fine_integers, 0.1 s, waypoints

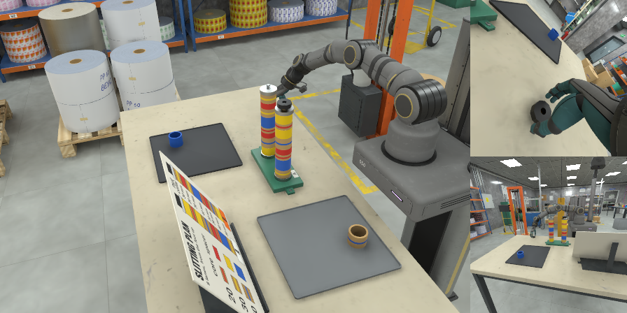R 218 -560 807, 0 1 -100, 95 -32 -1, 55, tips 12 6 105, 18 73 105, 3 73 105. Base. Camera 824 749 1646, -25 -77 -59, -94 35 -5
21815,-56007,80725,-25435,-18326,7,5465,1236,573,10472,1816,7282,10538,338,7314,10493,0,0,0

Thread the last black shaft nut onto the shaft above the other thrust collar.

21849,-56079,79873,-25453,-18326,28,4764,1236,973,10472,1816,6782,10538,338,6814,10493,-5,51,0
